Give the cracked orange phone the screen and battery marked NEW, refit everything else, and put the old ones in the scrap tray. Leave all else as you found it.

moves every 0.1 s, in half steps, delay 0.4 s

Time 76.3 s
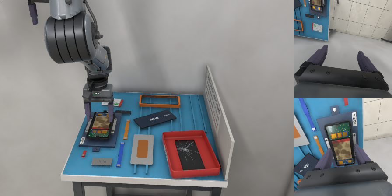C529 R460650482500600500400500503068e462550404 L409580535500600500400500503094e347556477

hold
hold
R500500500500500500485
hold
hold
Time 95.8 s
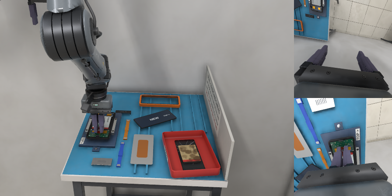C529 R460655470500600500400500503009e462545398 L409580535500600500400500504094e347556477

R500498500
hold
R500496500
hold
hold
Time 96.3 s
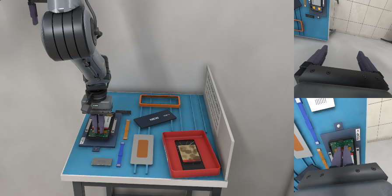C529 R460655470500600500400500503009e463546398 L409580535500600500400500504094e347556477

R500498500
R500500500500500500510
hold
hold
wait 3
R500488500
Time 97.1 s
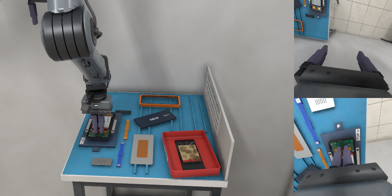C529 R460655470500600500400500503015e462546398 L409580535500600500400500504094e347556477

R502476501500500500503
R510476503
R520484510
R539494521
R556500531
R563506536
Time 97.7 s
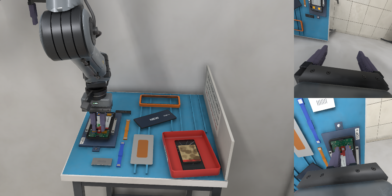C529 R461652470500600500400500503019e462544396 L409580535500600500400500504094e347556477

R563510536
R556518531
R545524525
R532524517
R520520510
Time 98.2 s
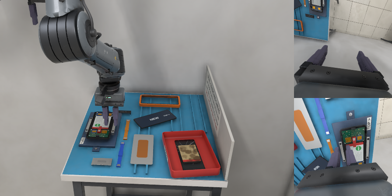C529 R474651477500600500400500503022e462550404 L409580535500600500400500504094e347556477

R510512503
R502506501
hold
hold
R500500500
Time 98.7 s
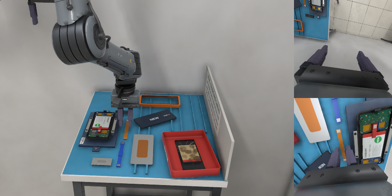C529 R483657482500600500400500503022e465553411 L409580535500600500400500504094e347556477

hold
R500502500
R500512500
R500520500
R500518500
R500510500
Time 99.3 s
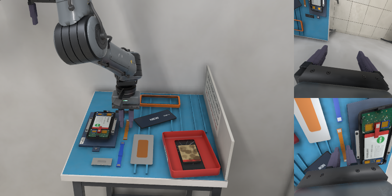C529 R483657482500600500400500503022e465553411 L409580535500600500400500503094e347556477

R500504500
hold
hold
R500500500503500499486
hold
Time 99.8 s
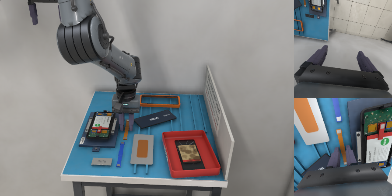C529 R483661482500600500400500503022e466554413 L409580535500600500400500504094e347556477

R501500498500500500500
hold
R500500500
hold
hold
hold
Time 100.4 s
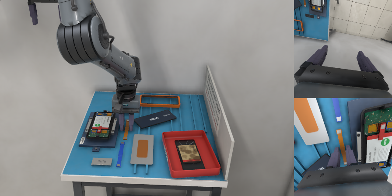C529 R484661482500600501400500503014e466553413 L409580535500600500400500503094e347556477

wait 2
R500488500
R498472499
R490464501
R477462503
R454466503
R437474504
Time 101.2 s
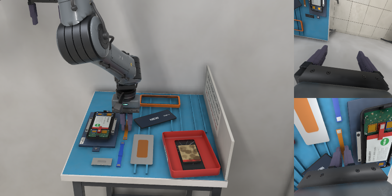C529 R483659482500600500400500503013e465553411 L409580535500600500400500503094e347556477

R437486504
R449496504
R466502503
R478506501
R490504501
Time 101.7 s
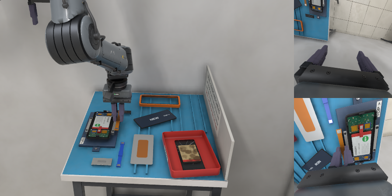C529 R472650483500600500400500503013e461551406 L409580535500600500400500503094e347556477

hold
hold
hold
R500512500
R500520500
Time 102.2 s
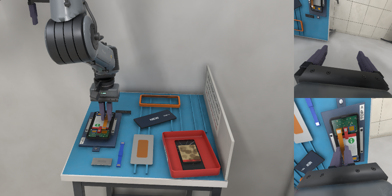C529 R465651484500600500400500503013e462551406 L409580535500600500400500504094e347556477

R500516500
R500512500
R502512501
R500512500
R500514500
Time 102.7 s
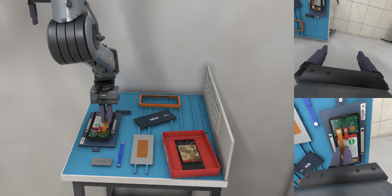C529 R465654483500600500400500503013e462551407 L409580535500600500400500504094e347556477

hold
R500506500
R500498500
hold
R500498500
hold
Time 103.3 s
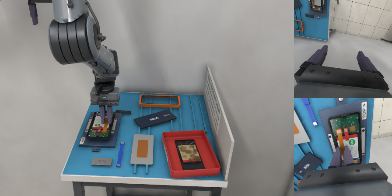C529 R465655484500600500400500503013e463552408 L409580535500600500400500504094e347556477

hold
hold
R500500500500500500510
hold
hold
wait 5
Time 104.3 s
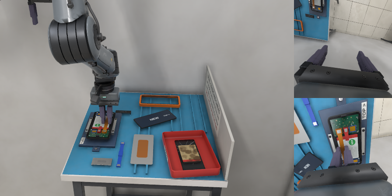C529 R465655484500600500400500503023e463552408 L409580535500600500400500504094e347556477

R500488500
R501476498
R505478489
R508486475
R519492453
R528496435
R531502423
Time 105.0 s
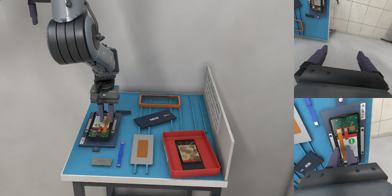C529 R465652484500600501400500504023e462551406 L409580535500600500400500504094e347556477

R532506421
R533510422
R533514422
R529520433
R523524446
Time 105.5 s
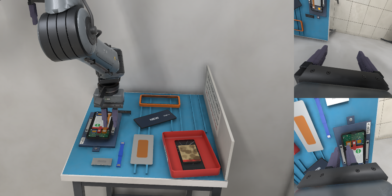C529 R472650467500600500400500504023e462542394 L409580535500600500400500504094e347556477

R515522464
R509518477
R503512490
R501506498
hold
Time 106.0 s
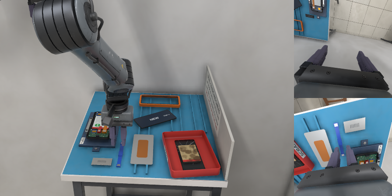C529 R480655449500600500400500503023e465537388 L409580535500600500400500503094e347556477

hold
R500512500
R500522500
R499518502
R500510500
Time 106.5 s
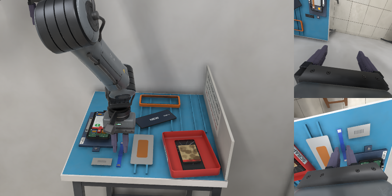C529 R481657447500600501400500503023e465537388 L409580535500600500400500504094e347556477

hold
R500502500
hold
hold
R500500500498500499485
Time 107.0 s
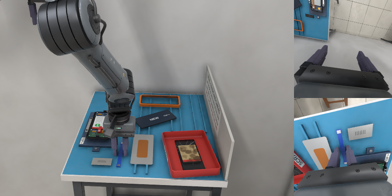C529 R481661447500600500400500503023e465539390 L409580535500600500400500504094e347556477

hold
hold
hold
hold
hold
hold
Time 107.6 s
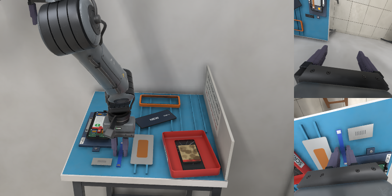C529 R480661447500600500400501503023e465539390 L409580535500600500400500503094e347556477

hold
R500488500
R499474502
R494466510
R484466523
R469468547
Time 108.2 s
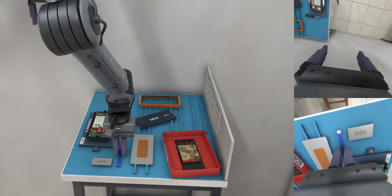C529 R480661447500600500400500503013e465539390 L409580535500600500400500504094e347556477

R457472567
R450480579
R447490580
R448496578
R449500577
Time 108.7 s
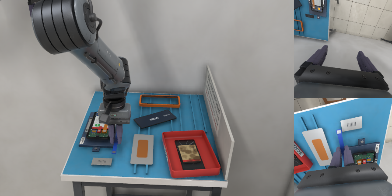C529 R474651457501600500400501504013e463539390 L409580535500600500400500504094e347556477

R454504568
R464506555
R475504537
R488504521
R495502509
